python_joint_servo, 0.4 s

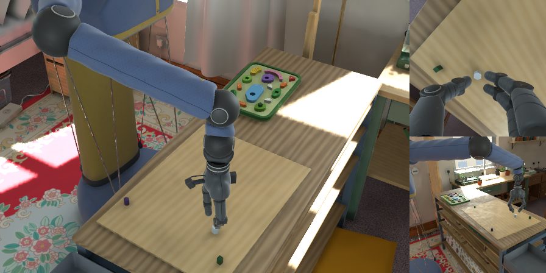R joints 97 47 -117 77 -70 9 -19, 862 -492 75, -1 0 -100, -75 66 0, 25, tips 0 -25 176, 15 23 178, -15 23 178. Torso joints 788. Base. Camera 1455 -1329 1185, -47 62 -63, 79 61 1
arm.servo_j([1.692, 0.821, -2.036, 1.343, -1.227, 0.158, -0.324])
arm.gripper.move(0.025)
arm.move_thumb(0.000, -0.025, 0.176)
arm.move_index(0.015, 0.023, 0.178)
arm.move_middle(-0.015, 0.023, 0.178)
torso.move(0.788)
base.move(0.000, 0.000, 0.000)

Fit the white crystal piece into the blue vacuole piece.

arm.servo_j([1.684, 0.820, -2.036, 1.342, -1.218, 0.150, -0.325])
arm.move_thumb(0.000, -0.024, 0.176)
